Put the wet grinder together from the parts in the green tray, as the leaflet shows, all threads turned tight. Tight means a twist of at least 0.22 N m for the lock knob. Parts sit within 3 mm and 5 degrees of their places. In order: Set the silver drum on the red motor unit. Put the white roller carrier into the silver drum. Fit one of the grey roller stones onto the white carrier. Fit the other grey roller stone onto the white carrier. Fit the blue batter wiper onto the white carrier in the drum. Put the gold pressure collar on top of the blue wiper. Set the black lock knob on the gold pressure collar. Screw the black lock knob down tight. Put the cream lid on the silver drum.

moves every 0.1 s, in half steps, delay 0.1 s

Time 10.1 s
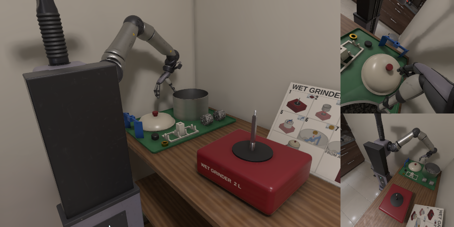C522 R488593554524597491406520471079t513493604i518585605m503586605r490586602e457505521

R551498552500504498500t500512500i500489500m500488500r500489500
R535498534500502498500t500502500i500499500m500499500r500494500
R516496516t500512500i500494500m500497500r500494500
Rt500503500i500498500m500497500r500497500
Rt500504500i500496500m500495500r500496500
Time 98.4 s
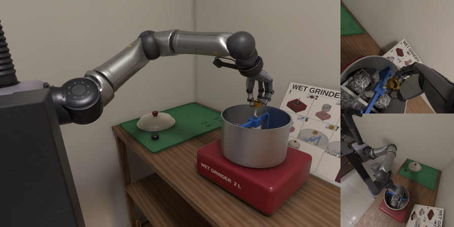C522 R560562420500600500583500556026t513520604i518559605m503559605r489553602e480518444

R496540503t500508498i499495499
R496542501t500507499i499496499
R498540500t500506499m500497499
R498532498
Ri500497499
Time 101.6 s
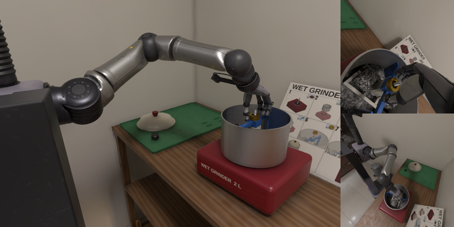C522 R559573420502600498583500556054t512506605i518572605m504573606r489573602e479520445

R485446512500492500500
R462434531500478500500e474482514
R436440553500464502500e457478522
R413464572500454502500e441478530
R404488581500448502500e434480533
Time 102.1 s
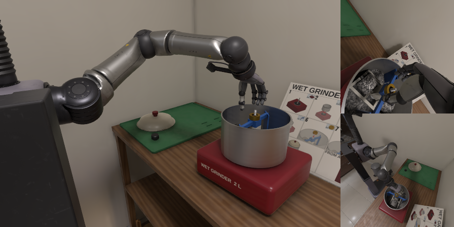C522 R556565423502600498579500562054t513506605i518572605m504573606r489573602e475517448

R400514582500446500500e432486533
R402534582500446500500e435494531
R405550577500448502500e439500528
R409560577500448502500e445504524
R411566574500450502500e451510523
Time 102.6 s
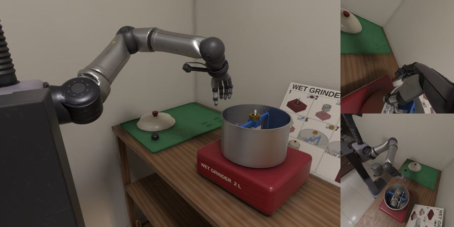C522 R534567442502600499547500588054t513506605i518572605m504573606r489573602e460514455

R413568572500450502500
R413568572500452502500
R413568572500452502500
R413566572500452502500e454518518
R413566572500452502500e456524518
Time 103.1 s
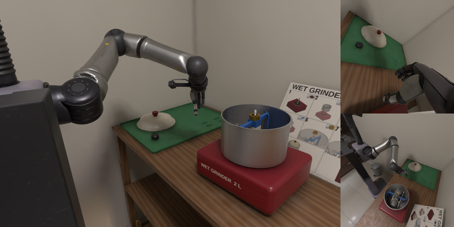C522 R516581458501600499512500599054t513506605i518572605m504573606r489573602e449516459

R413568572500452500500e456528518
R413568572500452500500e460526515
R413568572500452500500e461526513
R414568570500452502500e463530513
R414568570500452502500e465536513
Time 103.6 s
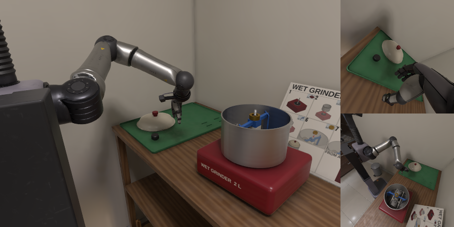C522 R498596474501600499476501597054t513506605i518572605m504573606r489573602e440521463

R413566572500452502500e467540512
R413566572500452502500e467542512
R414566570500452500500e471542510
R425558560502458500500e479542509
R440546548502466500500
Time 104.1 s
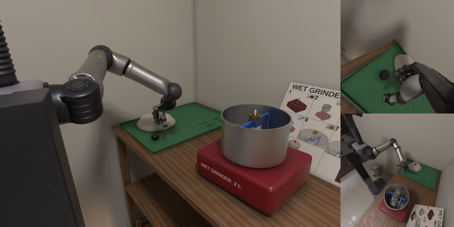C522 R479611490500600499443501582054t513506605i518572605m504573606r489573602e432530466

R462528529
R481512513500490500500
hold
hold
hold
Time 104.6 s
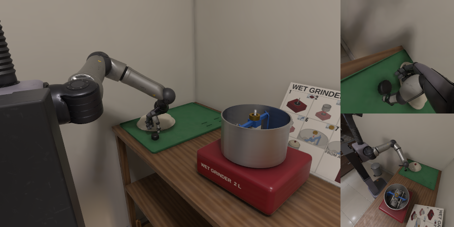C522 R471618497501600499431501572054t513506605i518572605m504573606r489573602e430534466

hold
hold
R499498496
hold
hold
R500498498
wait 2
R499520496502500502500
R497542496
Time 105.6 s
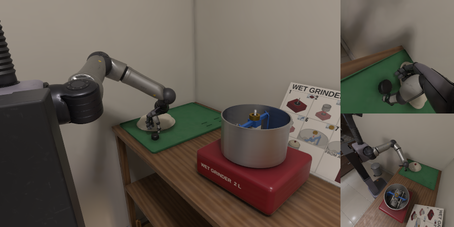C522 R472618496501600499431501572054t513506605i518572605m504573606r489573602e430534466

R497552496
R498546498
R498528498
hold
hold
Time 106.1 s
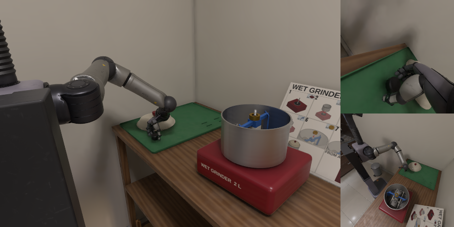C522 R472626496500600500431500572054t513506605i518572605m504573606r489573602e433539467

hold
Rt500504500i500496500m500496500r500495500
Rt500511500i500489500m500488500r500487500
Rt500511500i500489500m500488500
Rt500511500i500489500m500488500r500489500
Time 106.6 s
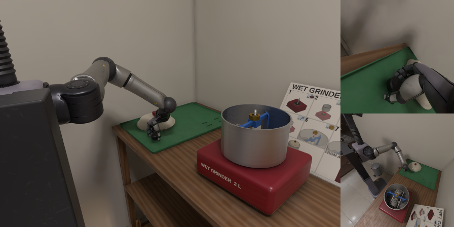C522 R472627496500600500431500572042t513512605i518566606m504566606r489566602e433539467

Rt500503500m500494500r500495500
Rt500506499i500496499m500497499r500495500
R500498498t501523494i499489497m500494497
Rt503537485i499482493m500490495
R501494496500502500500t504539483i499479493m500488495
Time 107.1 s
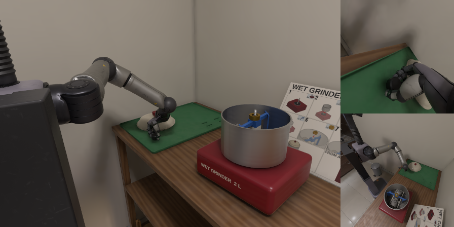C522 R472627496500600500431500572031t513517605i518560605m503561606r489556602e433539467

R509474489500508500500t504538483i499477492m501484495r500497500e496490499
R523452477500518500500t503536485i499476492e497472496
R545432460500532500500t502529489i499479494m501485496e503456494
R563422443500544500500t501522493i500485496m500488496r501497499e517450492
R576418431500552500500t501519494i500487497m500491497e523446489
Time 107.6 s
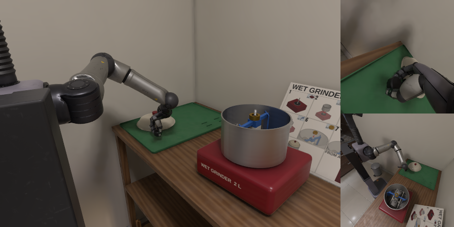C522 R477619492500600500440500580030t513519604i518560605m503562606r489554602e433535467

R581416427500556500500t500516496i499489498m500492498r500499500e526446486
R581418425500556500500t500516496i499490498m501492498e528450486
R581418427500556500500m501491498e528456486
R579418427500556500500t500520495i499488497m501491497r500499500e528460484
R581418427500556500500t500524493i499486496m501490497r501497499e530462484
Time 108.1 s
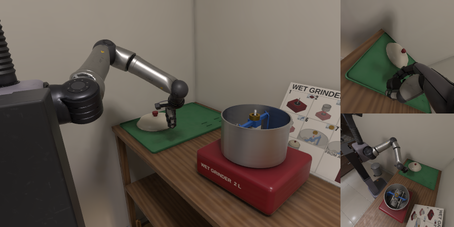C522 R494602477500600501477499597031t513517604i518560606m503561606r489554602e438524464

R579418427498556500500t501526492i499485496e530466484
R581418429498556500500t501527492m500489497r500497499e530470484
R581418429498556500500e530474484
R581418429500556500500e532476484
R579418427500556500500t501526492e534482485
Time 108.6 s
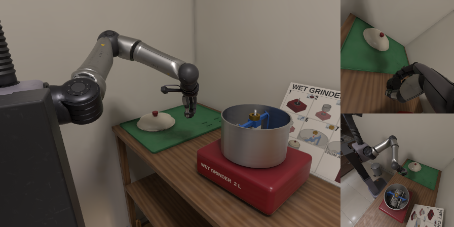C522 R512584461499600500519500598030t513517604i517559605m503560606r489552602e444517460

R579418427500556500500t500524493i500487496m501490497e536484485
R581420427500556498500t500523494m501491497r501499500e540488485
R583422426500558498500t500522494i500488497e544492484
R585434424500558498500t500521494i499489497e549498485
R585446424500560500500e554504485
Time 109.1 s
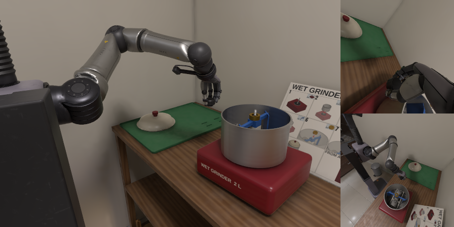C522 R528569447500600501554500584030t513517605i518559605m503560606r490553602e452513457

R587462424500560500500m501492497e560510482
R586476422500562500500t500522494e562516482
R588490422498562498500t500524493i500488497m501491497e564524481
R587496424498560498500t500525493i500487497e564526479
R578500431500554498500m500490497r500498499e560526478
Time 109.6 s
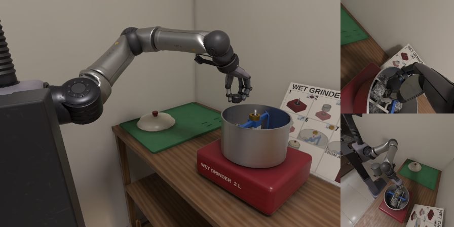C522 R549561429499600500588501548030t513517604i518559605m504560606r490553602e465515453

R563502443500546498500e550522479
R539502462500530498500t501524493e533518488
hold
R503498496t501523494i499489497m501491497
hold
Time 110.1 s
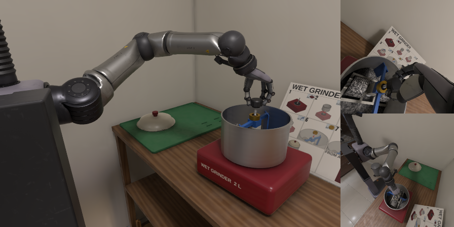C522 R560562419500600500597500524030t513517604i519558605m503560606r490553602e474520449

hold
Rt501522494
hold
R496498501
R494498501
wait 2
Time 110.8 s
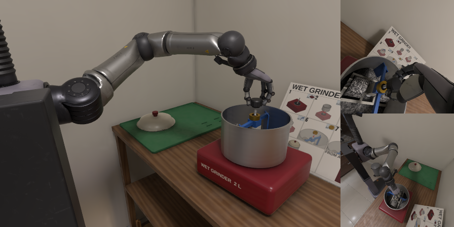C522 R560562420500600500597500524030t513517604i518559605m504560606r490553602e474520450

hold
R498506502
R499514506
R499520504
R498522502
R498516500
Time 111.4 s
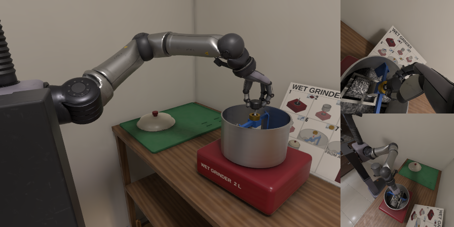C522 R560564420500600500597500524030t513517604i518559605m504560606r490553602e474520450

hold
hold
hold
R496506501
R498512500500504500500
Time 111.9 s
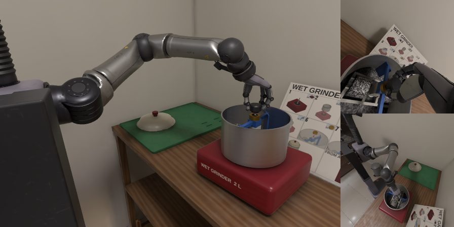C522 R560566420500600500597500524030t513517604i518559605m504560606r490553602e474520450

R498512500500524500500
R498506498500550500500
R498502498500582502500e472546536
R498502498500606502500t502523494i499488497r500499500
R500502498500608500500t503524493i499487496m500490497
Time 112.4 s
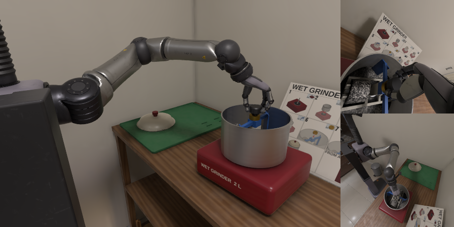C522 R560568420499600501600501492030t513517604i518559605m504561605r490553602e472523453

R498502498500592498500
R498502498500560498500
Rt502525492i499486496m500489497r500497499
R498500498500512500500t502526492i498485496
Rt502527492
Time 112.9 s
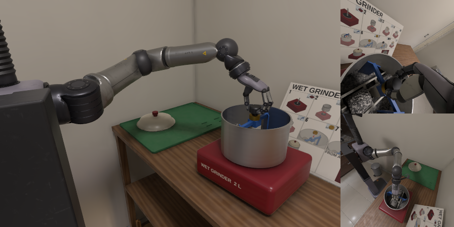C522 R561568420501600501583500444030t514517604i519559605m504561605r489553602e470534457

hold
Rt501526492r500499500
R496502499t500515496i500491498m500494498
Rt500501500i500499500m500499500r500499500
Rt500499500i500501500m500501500r500501500
Rt500497500i500503500m500503500r500503500
Rt500497500i500503500m500504500r500505500
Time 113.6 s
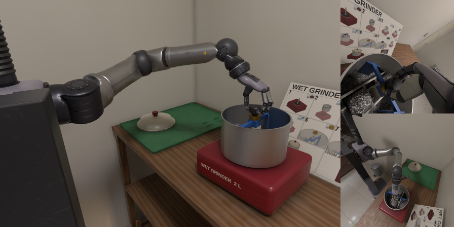C522 R560568420501600500583500444033t515515605i518561605m503562606r489553602e470534457

Rt499493500i500507500m500507500r500510500
Rt499492500i500509500m500508500r500516500
Rt499494500i500507500m500506500
Rt499498500
hold
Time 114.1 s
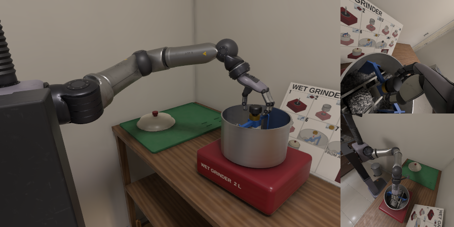C522 R560568420500600501582500443050t513508605i518570606m503571606r489569602e470534457

R501498496
R507500489e511508494
R519500489498500500500
R533500502
R543500506
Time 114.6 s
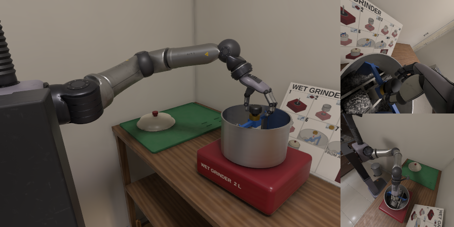C522 R562568419500600500582500443051t513508605i518571605m503571606r489570602e472535457

R550498495500500500500
R545500474t501506500
R528498452t500508500
R500498441t497509500
R471498445t494509500
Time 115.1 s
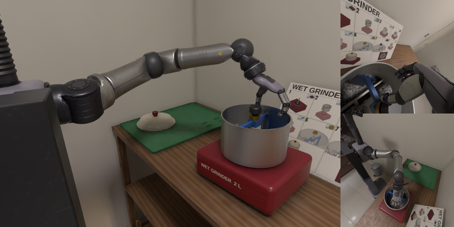C522 R571568416500600500582500443053t520506604i518571605m503571606r489570602e480535451

R449498462e478496517
R436500490t488497500
R443504524t486489500
R467502553t491486500
R496502559t496486500
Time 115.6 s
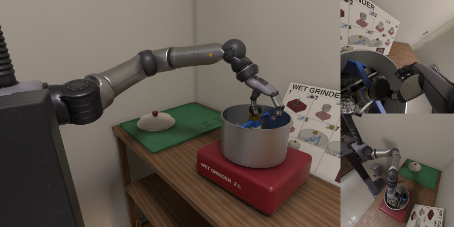C522 R562568412500600500582500443042t508517604i518571605m503571606r489570602e475534454

R525502549t501488500
R542500529t506493501
R551500501t508498501
R545500476t509503501
R528500452t507508501e537502473
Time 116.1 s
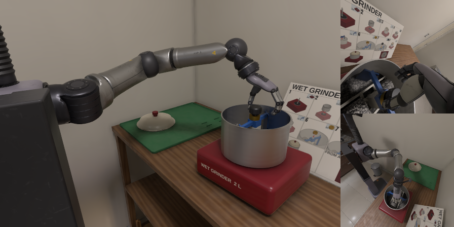C522 R567568420500600500583500444060t507498604i518571605m503571606r489570602e476535453

R503500443t502510501
R473498445t496511500
R452498460t490511500
R439500482t482506500
R441502510t480495501
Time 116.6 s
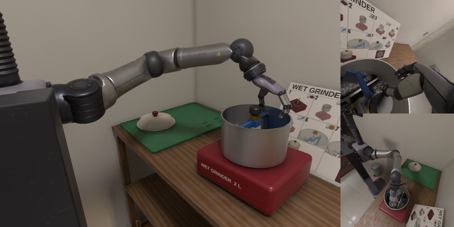C522 R568568412500600500582500442037t530521602i518571605m503571606r489570602e479534451

R455504542t481484502
R488504562t488479501
R522504560t495482500
R545504536t501487500e528514484
R553502503t506494501e543512472
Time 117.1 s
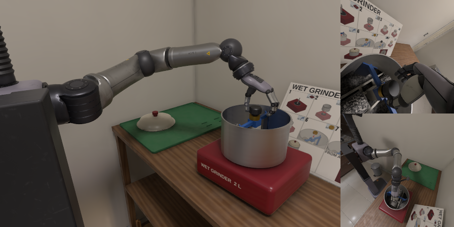C522 R564568419500600500582500443055t501504602i518571605m503571606r489570602e473534455

R545500474t509500502r500501500
R528500450t508505502
R504502441t504510501
R476500443t497514501
R454498458t493515501
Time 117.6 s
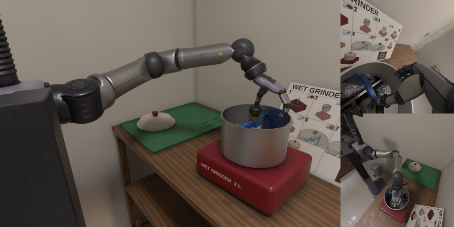C522 R571568415500600500582501443062t525496604i518571605m503571606r489571602e480535451

R441498480t486515501
R443498499t480513501
R455500512t474508501
R476500517t473509501e482510515
R496500517t480511499
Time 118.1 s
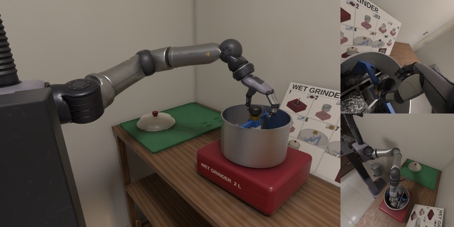C522 R561568416500600500582500443053t520506604i518571605m503571606r489571602e473534455

R508502515t484510498
hold
Rt494508499
R500498498t500507500
R499498496t502506500
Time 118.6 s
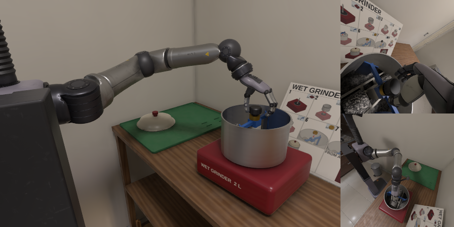C522 R562568418500600500582500443047t501511603i518571605m503571606r489571602e472535456

Rt504505501
R502498498t506505501
R517500506t508504501
R534500512t510504501
R549500506t512505501
R555500489t514509501
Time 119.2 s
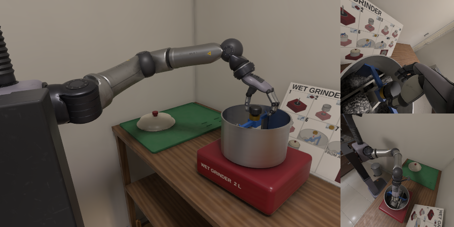C522 R564568419499600500583500444055t505503603i518571605m503571606r489571602e474535455

R541500460t510513500
R517500443t504512500
R483496446t500507500e505496495
R458496457t496502500e487496510
R444498485t494497500e469498524
